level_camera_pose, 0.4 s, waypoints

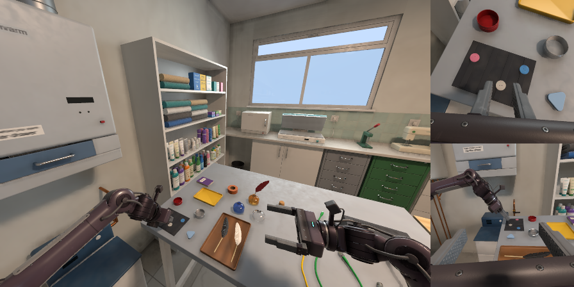R 167 362 337, -93 7 36, 36 -2 93, 110. L -218 525 509, 15 81 57, 97 0 -26, 29. Camera 587, 0 32 95, 100 0 0
R542590334407507536536498593110 L445631377515581557597500474029

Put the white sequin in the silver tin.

L446642382515581557597500474029
